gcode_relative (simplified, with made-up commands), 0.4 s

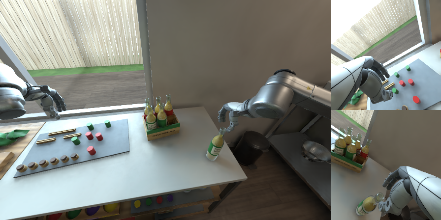R 532 -262 1071, 0 0 -100, 100 9 0, 43, tips 14 21 134, 25 80 135, 7 80 135, -11 43 71. L 541 461 1129, 0 0 -100, -95 -31 0, 35, tips 14 -25 134, 26 -77 136, 7 -76 136, -11 -44 71. Base. Camera 139 2 1487, 76 1 -65, 1 -100 0

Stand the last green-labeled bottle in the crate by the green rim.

T1 G91 G1 X0.0 Y-0.4 Z-0.1
T2 G91 G1 X-11.7 Y29.3 Z3.7 A0.3 B0.0 C2.7 S35.5
